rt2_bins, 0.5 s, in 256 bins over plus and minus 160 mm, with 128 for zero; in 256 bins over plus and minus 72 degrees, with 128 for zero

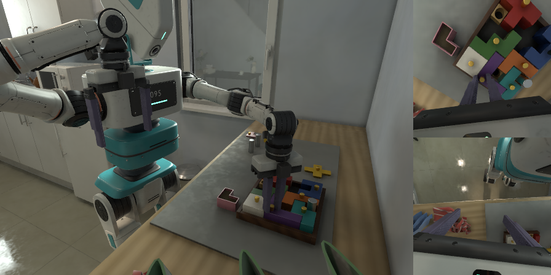R 285 -215 304, 0 0 -100, 0 100 0, 128. L 595 35 71, 0 0 -100, 56 83 0, 25. Base. Camera 831 -539 537, -59 71 -38, 77 64 -1

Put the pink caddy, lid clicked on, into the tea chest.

0 128 128 128 128 128 128 0 124 134 148 128 128 128 206 128 128 128
